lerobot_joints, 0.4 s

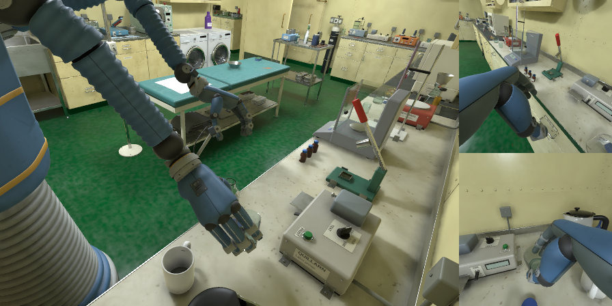R joints 111 -12 5 79 78 46 6, 910 -260 996, 60 0 -80, 25 -95 19, 56, tips 26 33 198, 37 113 200, 7 116 200, -22 109 194. L joints 113 24 28 87 10 15 1, 898 184 1044, 25 -59 -77, -92 -39 0, 104, tips 26 -9 198, 37 -139 200, 7 -140 200, -22 -141 194. Torso joints 399. Camera 801 -706 1541, 8 83 -56, 100 -5 6
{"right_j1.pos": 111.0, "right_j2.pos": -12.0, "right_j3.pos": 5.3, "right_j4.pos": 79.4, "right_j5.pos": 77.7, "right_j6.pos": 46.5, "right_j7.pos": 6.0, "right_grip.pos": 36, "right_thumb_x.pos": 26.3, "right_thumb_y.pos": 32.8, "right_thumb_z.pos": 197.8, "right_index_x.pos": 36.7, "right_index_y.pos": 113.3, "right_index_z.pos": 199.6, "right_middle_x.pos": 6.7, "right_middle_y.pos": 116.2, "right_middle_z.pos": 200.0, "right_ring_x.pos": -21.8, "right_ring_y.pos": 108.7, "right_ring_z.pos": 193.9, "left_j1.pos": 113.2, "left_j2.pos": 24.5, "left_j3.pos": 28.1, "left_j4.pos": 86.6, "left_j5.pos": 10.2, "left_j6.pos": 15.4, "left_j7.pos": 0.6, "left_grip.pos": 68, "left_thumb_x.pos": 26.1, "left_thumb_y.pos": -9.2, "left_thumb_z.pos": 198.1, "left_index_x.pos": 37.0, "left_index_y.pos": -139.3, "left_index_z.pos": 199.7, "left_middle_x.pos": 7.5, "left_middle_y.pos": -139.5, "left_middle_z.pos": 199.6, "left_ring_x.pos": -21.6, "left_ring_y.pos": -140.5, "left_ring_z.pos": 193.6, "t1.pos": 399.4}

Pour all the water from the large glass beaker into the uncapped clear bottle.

{"right_j1.pos": 115.9, "right_j2.pos": -11.8, "right_j3.pos": 11.2, "right_j4.pos": 87.4, "right_j5.pos": 66.4, "right_j6.pos": 51.2, "right_j7.pos": -5.0, "right_grip.pos": 27, "right_thumb_x.pos": 27.8, "right_thumb_y.pos": 58.6, "right_thumb_z.pos": 192.6, "right_index_x.pos": 36.2, "right_index_y.pos": 97.6, "right_index_z.pos": 196.4, "right_middle_x.pos": 7.6, "right_middle_y.pos": 105.4, "right_middle_z.pos": 197.7, "right_ring_x.pos": -21.8, "right_ring_y.pos": 108.6, "right_ring_z.pos": 193.9, "left_j1.pos": 113.4, "left_j2.pos": 24.5, "left_j3.pos": 28.0, "left_j4.pos": 86.7, "left_j5.pos": 10.2, "left_j6.pos": 15.5, "left_j7.pos": 0.6, "left_grip.pos": 68, "left_thumb_x.pos": 26.6, "left_thumb_y.pos": -9.2, "left_thumb_z.pos": 198.1, "left_index_x.pos": 37.0, "left_index_y.pos": -139.5, "left_index_z.pos": 199.7, "left_middle_x.pos": 7.5, "left_middle_y.pos": -139.7, "left_middle_z.pos": 199.6, "left_ring_x.pos": -21.5, "left_ring_y.pos": -140.6, "left_ring_z.pos": 193.5, "t1.pos": 398.7}
